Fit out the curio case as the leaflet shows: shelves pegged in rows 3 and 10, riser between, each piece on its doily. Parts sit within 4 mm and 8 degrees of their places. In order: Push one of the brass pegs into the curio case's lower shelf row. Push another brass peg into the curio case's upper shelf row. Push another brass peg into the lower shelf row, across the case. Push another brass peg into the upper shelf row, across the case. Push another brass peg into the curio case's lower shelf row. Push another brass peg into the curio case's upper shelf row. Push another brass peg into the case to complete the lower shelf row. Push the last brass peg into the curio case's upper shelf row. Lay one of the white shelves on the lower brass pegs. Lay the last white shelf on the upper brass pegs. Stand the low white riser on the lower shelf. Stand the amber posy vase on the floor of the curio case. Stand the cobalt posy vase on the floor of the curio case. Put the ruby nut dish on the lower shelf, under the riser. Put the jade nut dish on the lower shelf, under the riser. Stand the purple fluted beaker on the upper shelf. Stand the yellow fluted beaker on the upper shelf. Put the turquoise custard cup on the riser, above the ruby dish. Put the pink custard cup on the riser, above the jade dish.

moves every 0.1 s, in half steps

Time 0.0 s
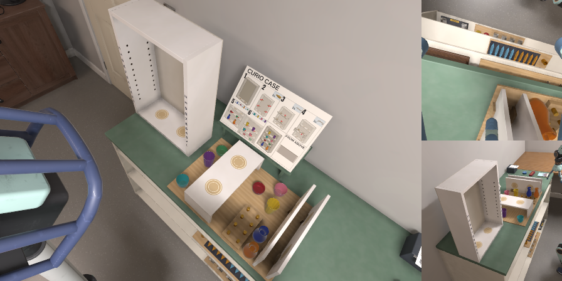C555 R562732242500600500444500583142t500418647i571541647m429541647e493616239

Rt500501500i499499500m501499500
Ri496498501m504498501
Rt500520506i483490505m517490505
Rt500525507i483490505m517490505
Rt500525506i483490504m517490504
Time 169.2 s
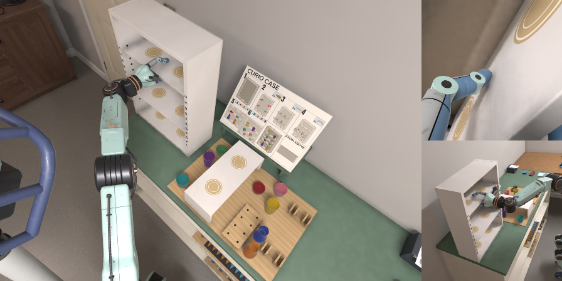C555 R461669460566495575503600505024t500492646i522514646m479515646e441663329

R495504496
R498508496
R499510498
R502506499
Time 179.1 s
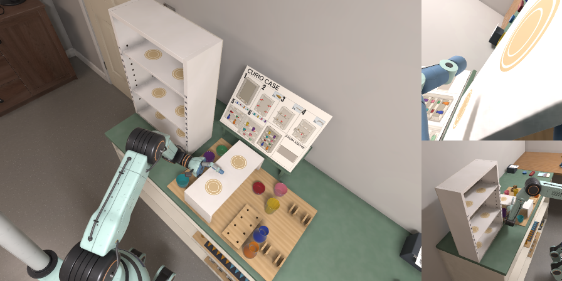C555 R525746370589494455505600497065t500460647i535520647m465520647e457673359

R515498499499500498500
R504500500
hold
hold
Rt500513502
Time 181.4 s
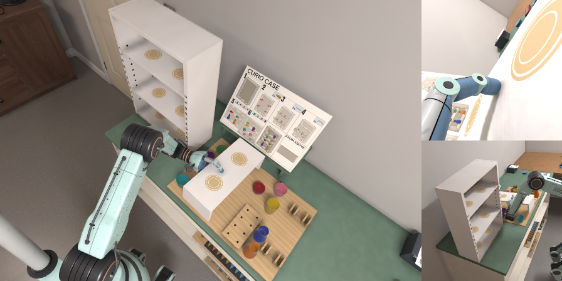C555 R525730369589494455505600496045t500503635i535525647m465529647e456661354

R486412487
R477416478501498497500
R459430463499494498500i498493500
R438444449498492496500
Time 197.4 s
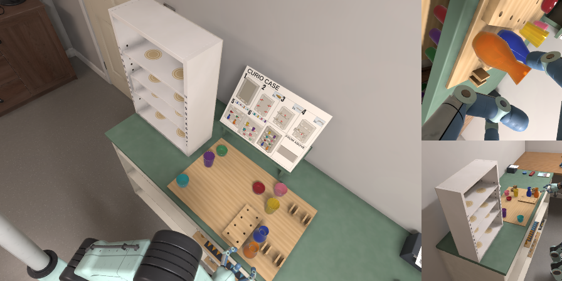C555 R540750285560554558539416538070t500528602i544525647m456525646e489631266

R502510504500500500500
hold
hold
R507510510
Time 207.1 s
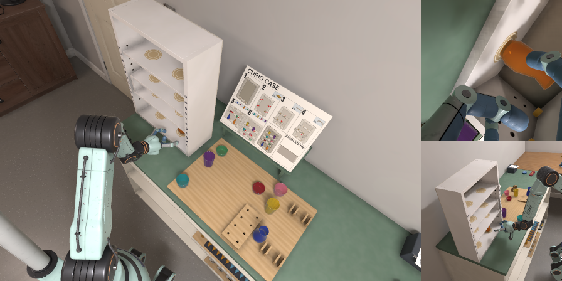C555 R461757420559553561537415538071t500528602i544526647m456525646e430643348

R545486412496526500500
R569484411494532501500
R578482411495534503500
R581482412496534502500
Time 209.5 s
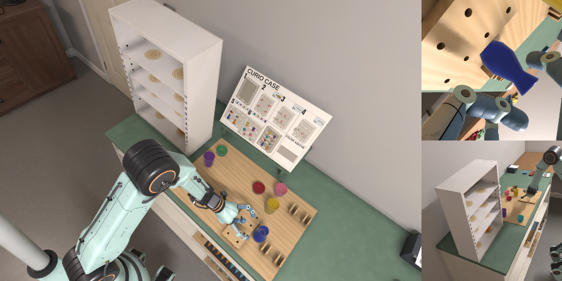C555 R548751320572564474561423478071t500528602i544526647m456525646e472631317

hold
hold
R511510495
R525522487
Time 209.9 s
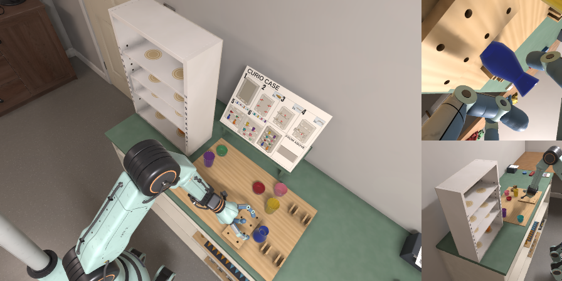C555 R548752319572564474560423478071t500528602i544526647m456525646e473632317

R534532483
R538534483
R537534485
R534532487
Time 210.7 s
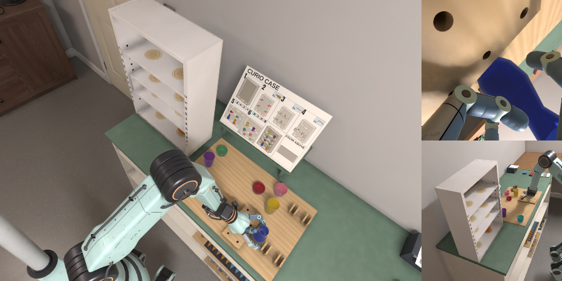C555 R561763314572564474561423478071t500528602i544526647m456525646e486642318

hold
hold
Ri492495500m508495500
Ri487492500m512493500
Ri487493500m512493500
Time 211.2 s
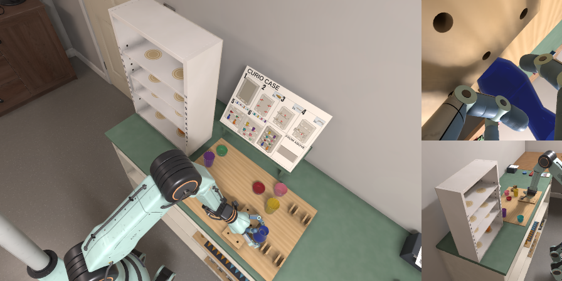C555 R561763314572564474561423478057t500528602i535520647m464520647e486642318

Ri492495500m509495500
hold
Ri494497499m506497500
Ri491496498m508497499
Ri489495497m510496499
Ri487495496m512495498
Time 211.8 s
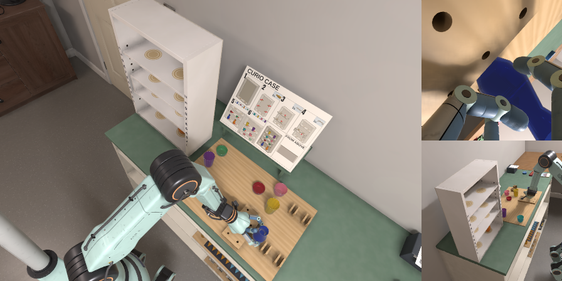C555 R561763314572564474560423478051t500528603i532517647m468518647e485642318

Ri486495496m514495497
Ri484495495m515495495
hold
R500500500
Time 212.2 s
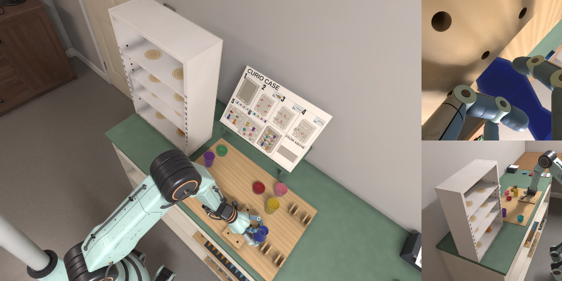C555 R561763314572564474560423478050t500528602i531516647m469517647e485642318

R500490500
R498476501
R498456501
R495438503
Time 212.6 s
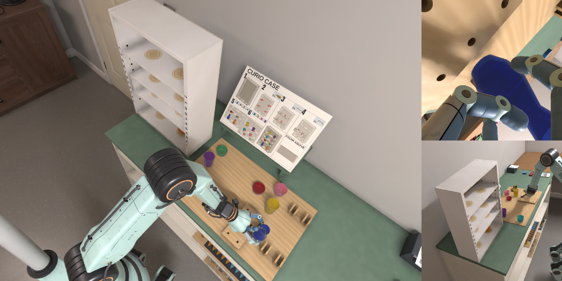C555 R561756315572564474561423478049t500528602i531514646m469515647e482638316

R480436514500496500500
R464442532500490500500
R443456551500486500500
R422472567498482501500
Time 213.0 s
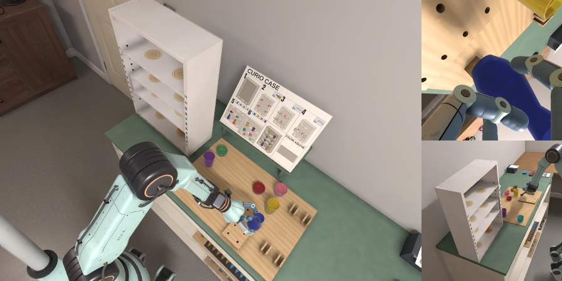C555 R551745323574564480562424483049t500528602i531514646m469515647e471629314

R411484577498478501500
R408490578500478500500
R407494581500478500500
R405496582498476501500
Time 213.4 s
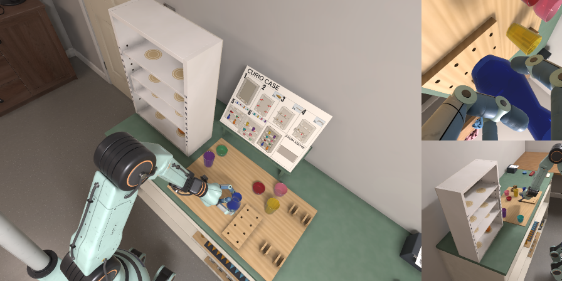C555 R533743339576564491564423493049t500528602i531514646m469515647e459624317

R405498582499476503500
R405498582501476502500
R403500583500476500500
R407502581500478500500
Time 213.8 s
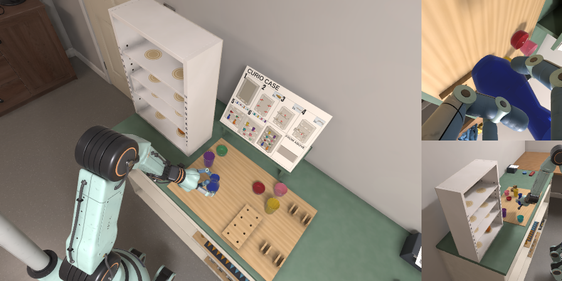C555 R509742359576564506564423507048t500528602i531514646m469515647e449623321

R406504584501476502500
R407504581501476502500
R407506581500476500500
R406506584500476500500
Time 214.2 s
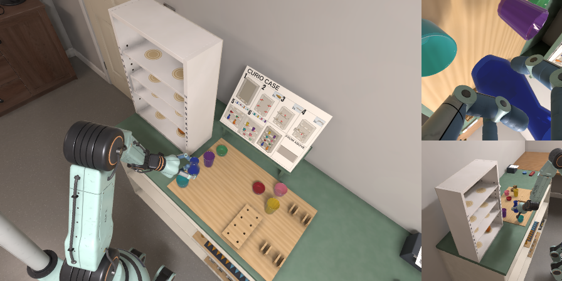C555 R491743375575564517562423517049t500528602i531514646m469515647e440624326

R406508584501476502500
R408510583501476502500
R407512581501476502500
R407512581501476502500
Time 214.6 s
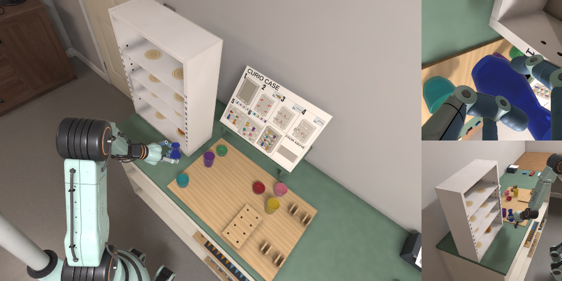C555 R470745393570565530559424527048t500528603i531514646m469515647e432628333

R407514581500476500500
R408516583502476499500
R408518583503476501500
R407518581501476502500
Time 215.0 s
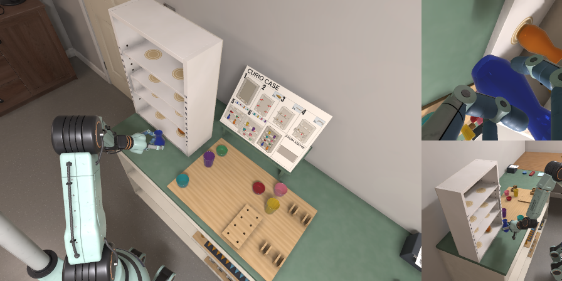C555 R447749413563565543552424538049t500528602i531514646m469514647e423635340

R406518584503476501500
R409520582503476501500
R417522580503478501500
R428522584503480501500
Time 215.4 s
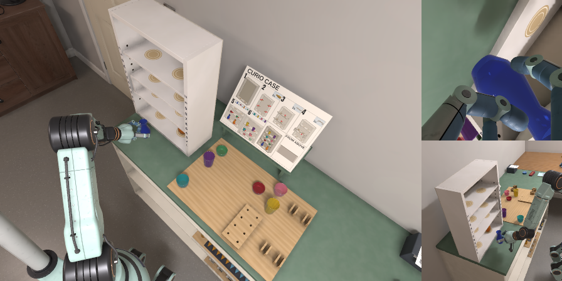C555 R428754431555564553546423545048t500528602i531514646m469514647e414643347

R454522586501484502500
R484518587501490502500
R516514584502494499500
R543508581502496499500
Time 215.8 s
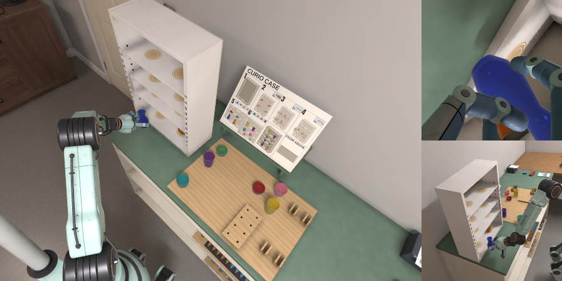C555 R425757450552564556543423548049t500528602i531514646m469514647e412655354

R560504577
R563500571
R559500562
R554500553
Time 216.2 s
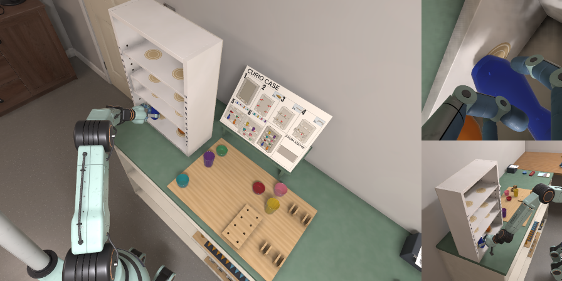C555 R437758464551565557543424548048t500528602i531514646m469514647e418664360

R541500542
R531500529
R516500514
hold
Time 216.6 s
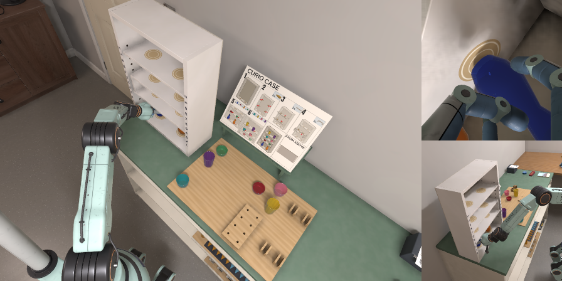C555 R443758470551564557543424548048t500528602i531514646m469514647e421669362

hold
hold
R504504503503500496500
R506508504505500493500
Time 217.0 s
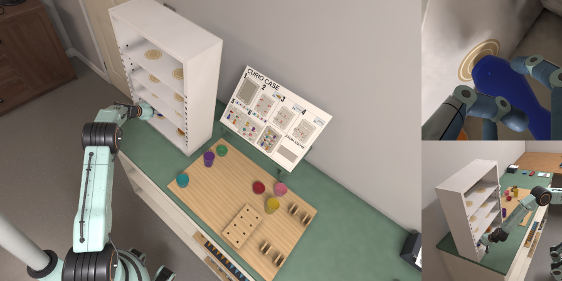C555 R443759470552563558541422547049t500528602i531514646m469514647e421670363

R506512504507500492500
R505510504505500493500
R504508503504500494500
R501508502
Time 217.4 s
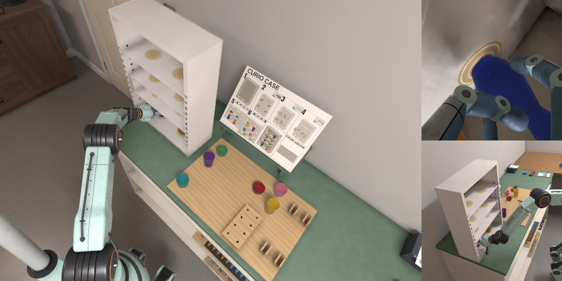C555 R444761471555558560538419544048t500528603i531514646m469514647e421673364

R500504500
hold
hold
Ri509505500m490505500
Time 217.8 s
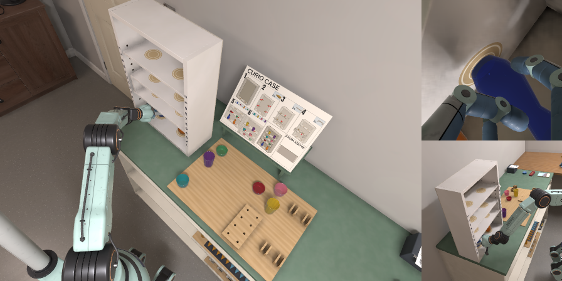C555 R444761471555558560538419544049t500528602i531515646m468515647e421673364

Ri513508501m486508501
Ri515509501m485509501
R500500500i513508499m488508499
Ri504504499m497504499
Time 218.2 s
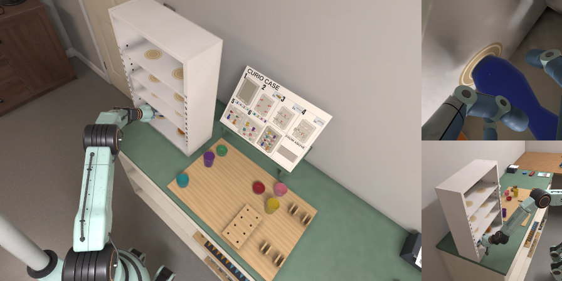C555 R444761471555558560538419544073t500528602i547524646m453524647e421673364

Ri499502500m502502499
hold
hold
Ri499500500
Ri499500500m501500500
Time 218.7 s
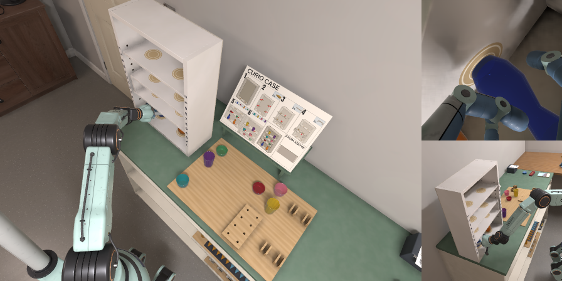C555 R444761471555558560538419544071t500528602i544525647m455526646e421673364

hold
hold
R488498486
R474496471
R459494454
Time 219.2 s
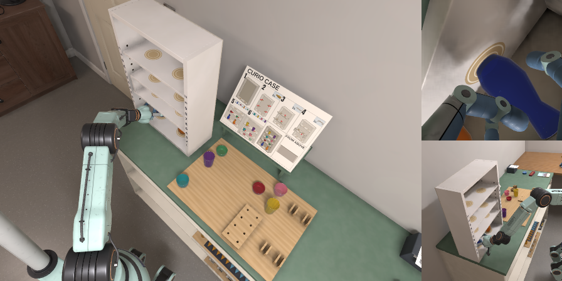C555 R443761469555558560538418544071t500528602i544525647m456526646e420670363

R449492443
R445490432
R451490422498502501500
R475490412500504500500
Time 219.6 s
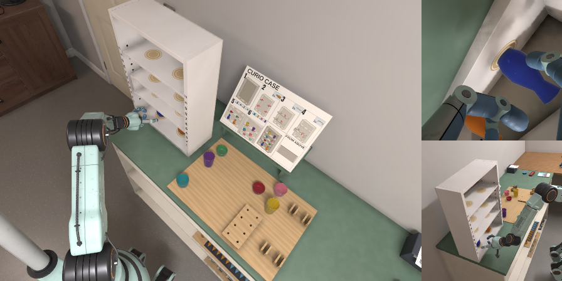C555 R431758453555558560538418544071t500528603i544525647m456526646e414659357

R505490408502506499500
R537490405503508501500
R559490405503508501500
R572488403502510499500
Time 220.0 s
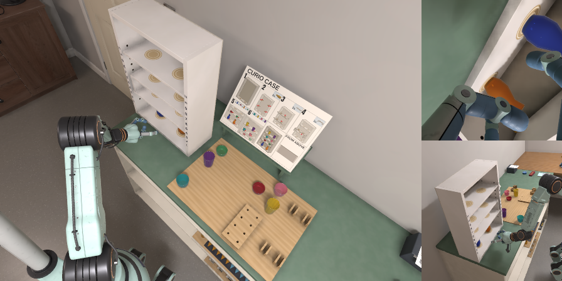C555 R437756433557556560539417540071t500528602i544525647m456526646e417647350

R576488407502510499500
R581490412502510499500
R585490412500510500500
R589488414501510502500
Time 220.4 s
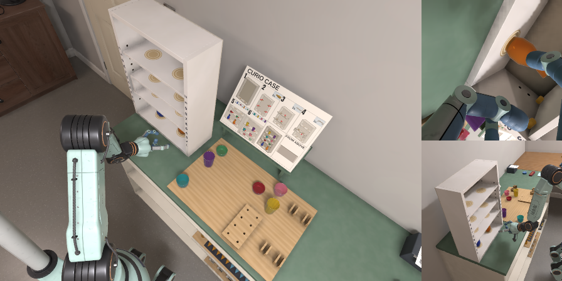C555 R454753413561555557542417536071t500528602i544525647m456526646e426638344

R589488419501510502500
R592488420498510501500
R592488424498510501500
R594488430498510501500
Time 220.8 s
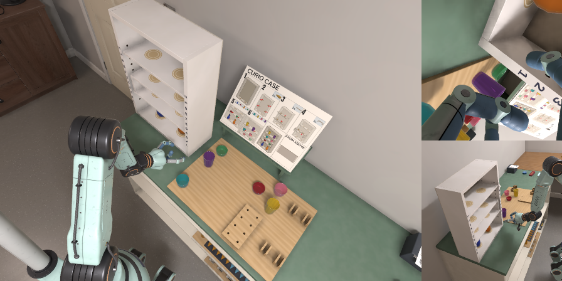C555 R474750395563556553546417533071t500528602i544525647m456526646e437632337

R600488431496510502500
R602486435496510502500
R602486437497510504500
R602488441496510505500
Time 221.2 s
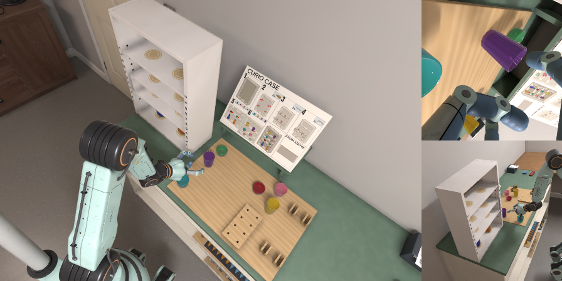C555 R496748381565559547550419532071t500528602i544525647m456526646e448627328

R604488445496510505500
R608486447496512505500
R608486452496512505500
R607488455496510505500
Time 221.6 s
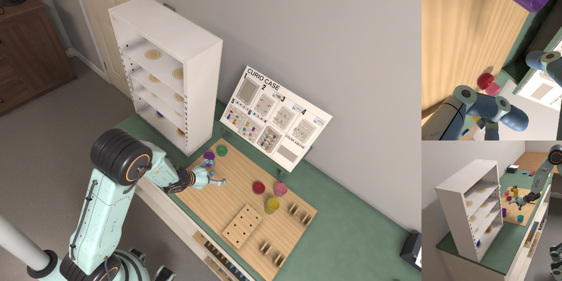C555 R520745369566563540555422530071t500528603i544525647m456526646e458625319

R608488456494512505500
R606494462494512505500
R601502469496510505500
R579520480496508502500
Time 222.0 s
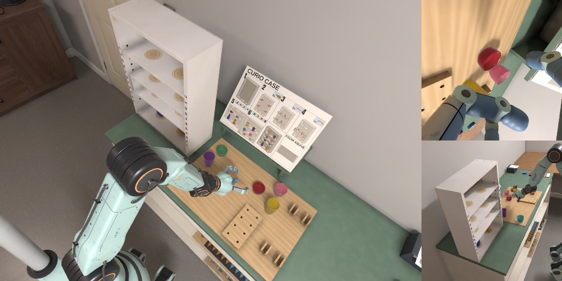C555 R543744361566567533561426529071t500528602i544525647m456526646e467627315

R558536491496506502500
R536546500
R520544503
R508526503
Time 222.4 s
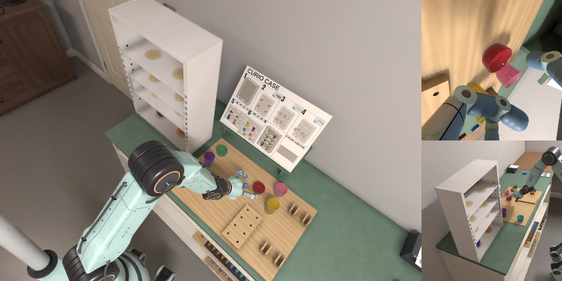C555 R552752360566569530563427528071t500528603i544525647m456526646e475634318

hold
hold
R512512501
R527526504
